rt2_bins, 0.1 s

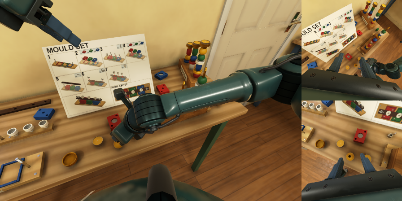R 369 114 98, 29 46 -84, 85 -52 0, 51. L 428 214 378, 50 -30 -81, -50 -86 1, 51. Base. Camera 111 5 499, 71 4 -70, 5 -100 0

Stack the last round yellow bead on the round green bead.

0 127 131 121 129 128 130 136 128 128 128 128 128 128 137 128 128 128
